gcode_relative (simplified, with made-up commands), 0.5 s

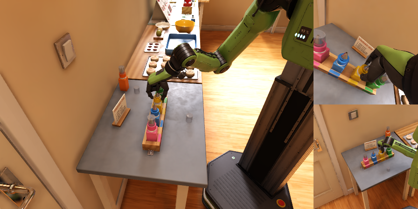R 458 -319 119, 0 0 -100, 76 -65 0, 19, tips 14 23 124, 15 69 125, 7 45 65, -11 43 57. Base. Camera 794 266 657, -38 -66 -65, -86 51 -2

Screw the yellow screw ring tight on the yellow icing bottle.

G91 G1 X0.0 Y0.0 Z0.0 A0.0 B0.0 C0.0 S8.9
M100 (thumb) -19.1 8.2 0.6
M100 (index) 17.8 -7.8 0.5
M100 (middle) 0.0 -0.1 2.2
M100 (ring) 0.0 -0.5 2.3
